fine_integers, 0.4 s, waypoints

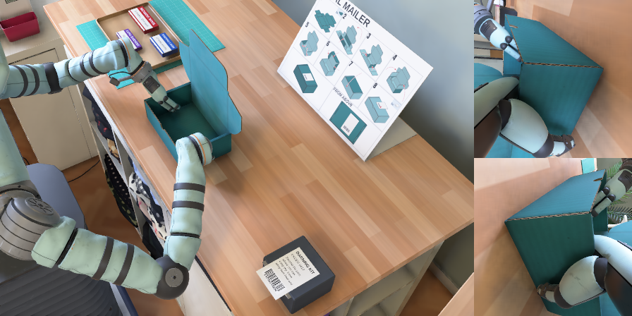R 542 -109 19, 52 -5 -85, 5 100 -3, 5, tips 12 30 104, 18 47 104, 4 48 104. L 538 111 28, 53 5 -84, -5 100 3, 30, tips 13 -18 104, 17 -60 105, 3 -60 105. Base. Camera 143 -912 1108, 33 54 -78, 86 -52 0
54233,-10890,1869,517,25919,-498,473,1154,3034,10363,1788,4731,10364,353,4802,10424,53772,11082,2785,-557,25754,517,3018,1256,-1761,10419,1746,-6049,10504,298,-6028,10537,0,0,0

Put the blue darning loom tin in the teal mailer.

54443,-11037,1930,429,25643,-361,0,1432,4624,9765,1697,4079,10083,365,4475,10288,54088,12956,11048,-1084,26607,112,3813,1261,-1361,10419,1748,-6549,10504,297,-6495,10539,4,23,2
